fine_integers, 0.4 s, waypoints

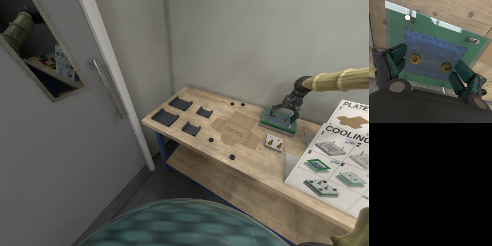R 757 -604 63, 2 -1 -100, 51 86 0, 104. Base. Camera 132 2 596, 72 3 -70, 4 -100 0
75692,-60396,6316,8259,30118,-66,10409,0,0,0

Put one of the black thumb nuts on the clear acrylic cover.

75709,-60286,7331,8194,30142,-61,10409,3,0,5
